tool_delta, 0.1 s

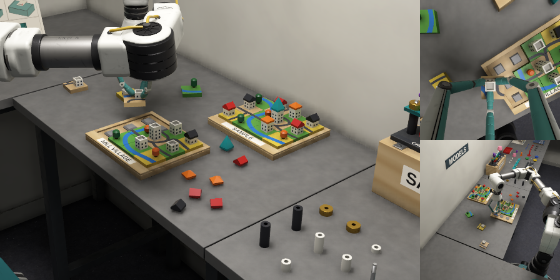R -174 743 1608, -1 100 0, -40 0 -92, 21, tips 0 -17 199, 16 9 199, -13 8 198. Base. Camera 833, 1 48 88, 100 -1 0

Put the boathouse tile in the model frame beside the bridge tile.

R545512501500500457485t500507498i493494497m504497498 B500500500
